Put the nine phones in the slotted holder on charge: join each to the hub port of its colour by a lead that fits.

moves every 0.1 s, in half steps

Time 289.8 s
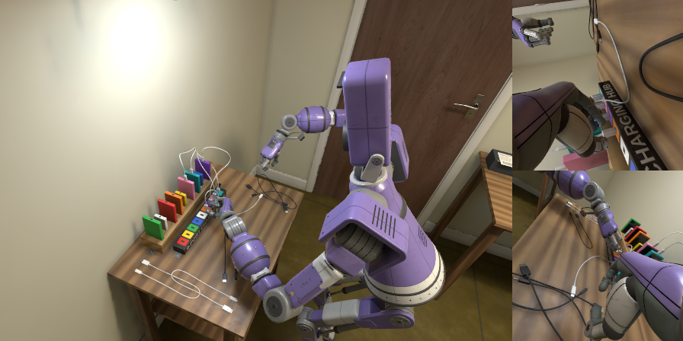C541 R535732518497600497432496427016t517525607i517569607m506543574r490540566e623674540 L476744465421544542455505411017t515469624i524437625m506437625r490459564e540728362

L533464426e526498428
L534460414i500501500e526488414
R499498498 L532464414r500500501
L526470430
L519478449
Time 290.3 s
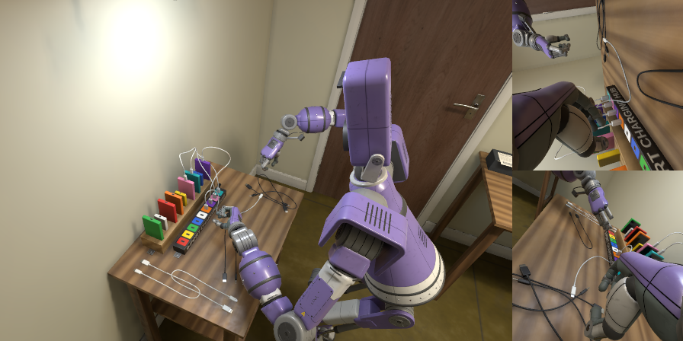C541 R535732518497600497432496427016t517525607i517569607m506543574r490540566e623674540 L484735445421544542455505411016t515469624i524438625m506437625r490460566e546725342

L509488474
hold
hold
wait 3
L498502499
hold
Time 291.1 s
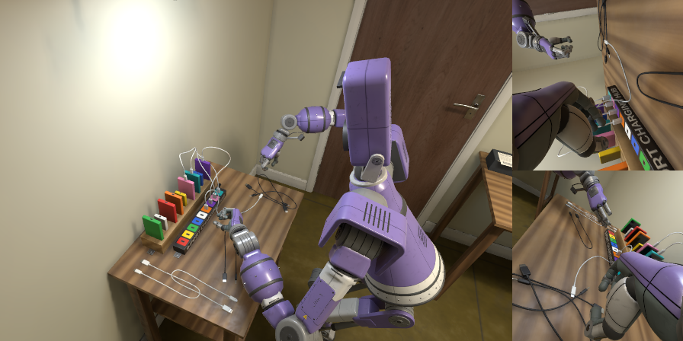C541 R535732518497600497432496427016t517525607i517569607m506543574r490540566e623674540 L485734443421544542456505411016t515469624i524438625m506437625r490460566e547723339

hold
hold
B500498500
B500492500
B500485500
B500477500
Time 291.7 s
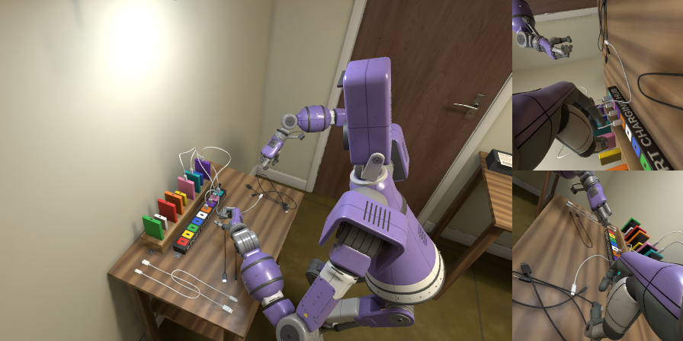C541 R536732520498600498432497427016t517525607i517569607m506543574r490540566e624674542 L486734445421544542455505411016t515469624i524438625m506437625r490460566e548723341

B499471500
B499467500
B499466500
B500467499
B500471499
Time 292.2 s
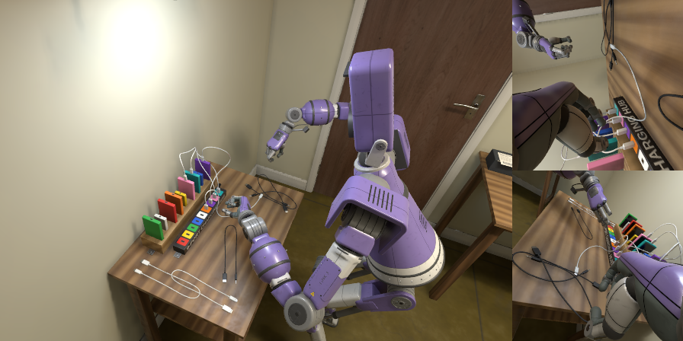C541 R543732535497600497432496427016t517525607i517569607m506543574r490540566e630674557 L492734460421544542455505411016t515469624i524438625m506437625r490460566e554723356

B500476500
R500500500 B499484500
B499491500
hold
hold
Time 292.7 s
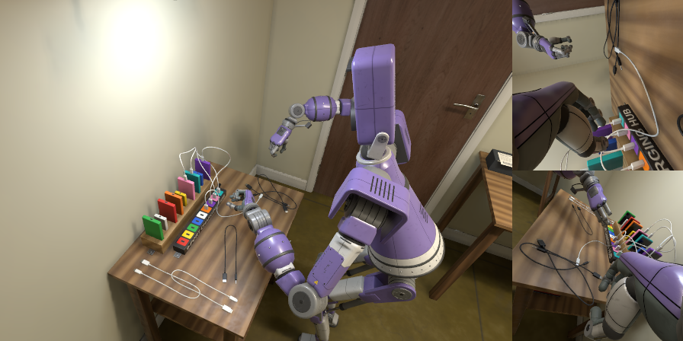C541 R546732542497600497432496427016t517525607i517569607m506543574r490540566e634674564 L496734468421544542455505411016t515469624i524438625m506437625r490460566e558723363

hold
hold
hold
R495502491500510500500t500502500i500497501 L504500501496504509500t500502500i500498500m500499500
R492506479500522500500t500503500 L511500501491508521500
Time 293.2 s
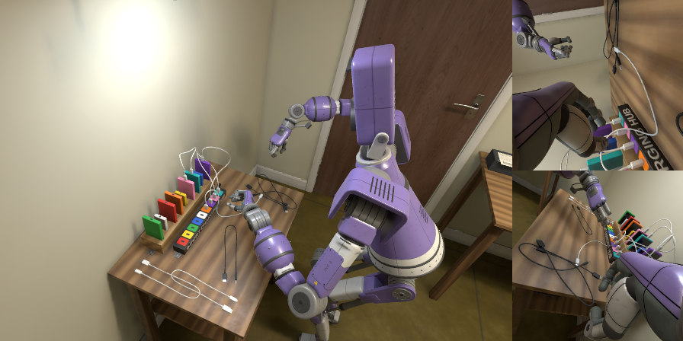C541 R545732542497600498430496428015t517526607i517568608m506543574r490540566e634674564 L496734467420543542455503411016t515469624i524438625m506437625r490460566e557723362

R489510468500534500500i500497500 L517502501488512532500
R485512461500544500500t500502499i500496498m500500499r500500499 L521502502485516542500
R478512452500552500500t501500500i500499500m500500501r500500501 L523502502482518547500
R477512448500556500500t501502499i501496499m500501500r500500499 L523500502481520551500
R479512446500556500500t501500500i500501500m500500501r500500501 L523502502480520553500
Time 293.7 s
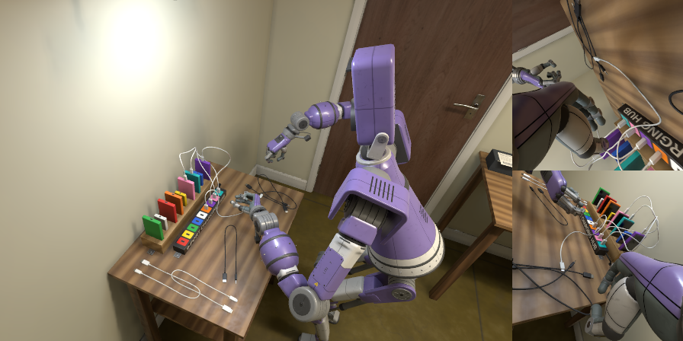C541 R541735531497600499408497460010t518529606i518564608m506543574r490540566e634675564 L501734468415519550447473420019t515471624i524436625m506437625r490460566e558720358

R477512446500558500500i500501500 L523502502480520553500
R477514446500560500500 L523502502480520553500
R475514447501560502500t499500500 L521502502480520553500
R475514449501560502500 L521500502480520553500
R475520447501560502500e422562472 L521500502480520553500
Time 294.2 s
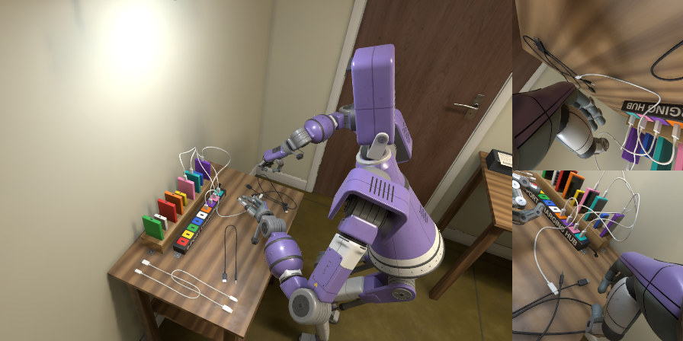C541 R536738517497600500401497510010t517529606i518565608m506543575r490540567e622686561 L507733469423490563456436437019t515471624i524436625m506437625r490460566e557718355

R475536449501554502500 L519500503479520552500
R478554450500546500500 L519500503480520553500
R482558459500534500500 L519500503480520553500
R489546474500520500500 L519500501479520552500
R494528487500510500500 L519498501481520549500
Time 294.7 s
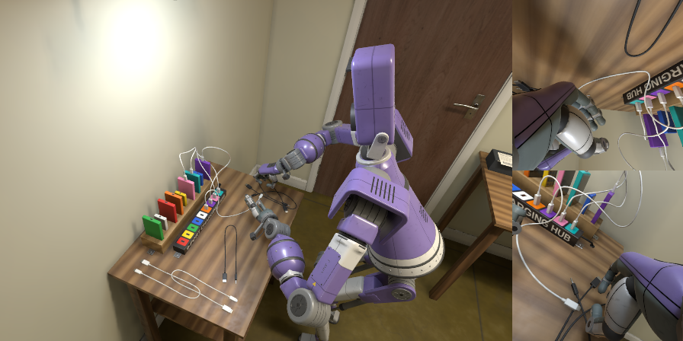C541 R531749507497600501410497544010t517529606i518565608m506543575r490540567e607701551 L513732470445472579483411457019t515471624i524436625m506437625r490460566e555714352

R499510496 L517498501483518544500
L513498503487514537500
L511498501489510528500
L506500500492506517500
Le504502499
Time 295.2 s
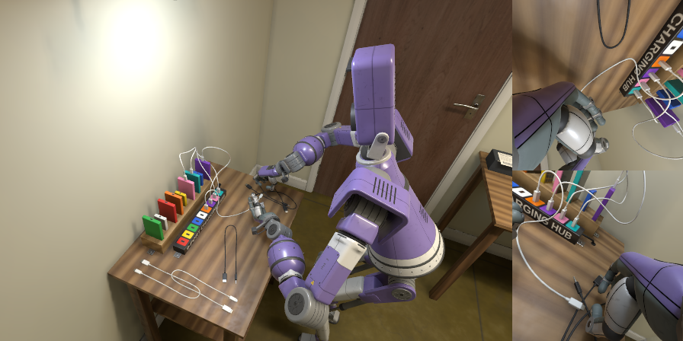C541 R531751506497600501411497545010t517529606i518565608m506543575r490540567e606702550 L517731471464468588506405468019t515471624i524436625m506437625r490460566e553712351

hold
hold
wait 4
R498500499
hold
hold
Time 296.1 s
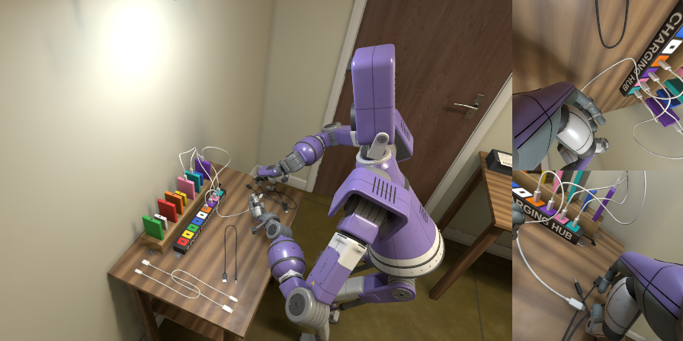C541 R530751506497600501411497545010t517529606i518565608m506543575r490540567e606702550 L517731471464468588506405468019t515471624i524436625m506437625r490460566e554712351

hold
R496520493
R494540485
R493548483502500499500
R496540487e492516488
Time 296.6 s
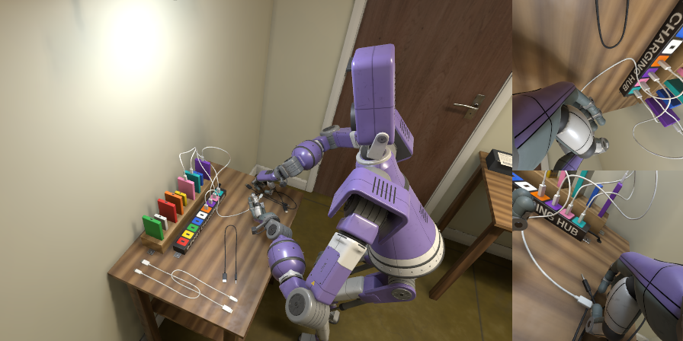C541 R529757504497600502411497545010t517529606i518565608m506543575r490540567e605706547 L517732471464468588506405468019t515471624i524436625m506437625r490460566e554712351

R507528488
R516516489
R522506490
R522504490
R518506491
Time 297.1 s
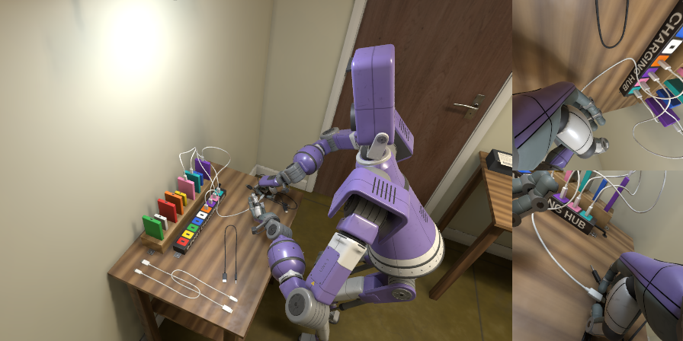C541 R533761501497600502411496545010t517529606i518565608m506543575r490540567e606708546 L517731471464468588506405468019t515471624i524436625m506437625r490460566e554712351

R513510494
R506508498
hold
R500502500
Rt501499501
Rt500501501i500497500
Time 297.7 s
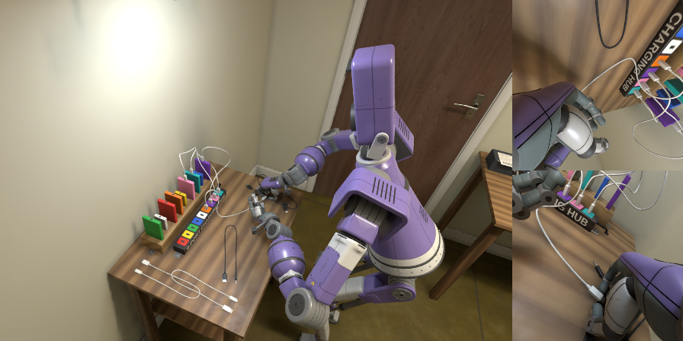C541 R534762500497600502411496545010t517530606i518565608m506543575r490540567e607708546 L517731471464468588506405468019t515471624i524436625m506437625r490460566e554712351

Rt500504501i500495500
hold
Ri501495500
Rt501503500i501495500
Ri501495500
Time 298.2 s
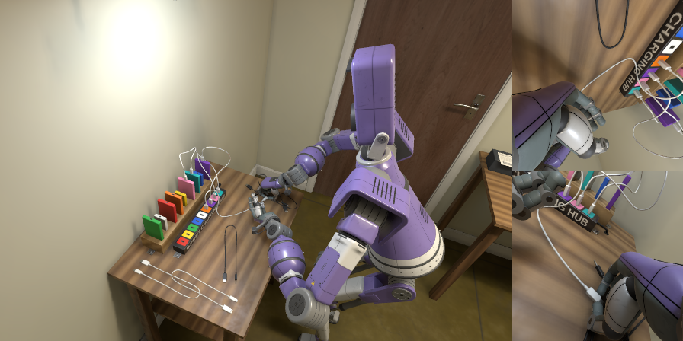C541 R535762500497600502411497545004t517533606i519559608m506543574r490540567e607708546 L517731471464468588506405468019t515471624i524436625m506437625r490460566e554712351

Rt501500499i500499499
Rt501504498i501496497m500500498r500500498
Rt501507497i501493496m500500497r500500497
Rt501508497i501492496m500500497r500500497
Rm500500497r500500497
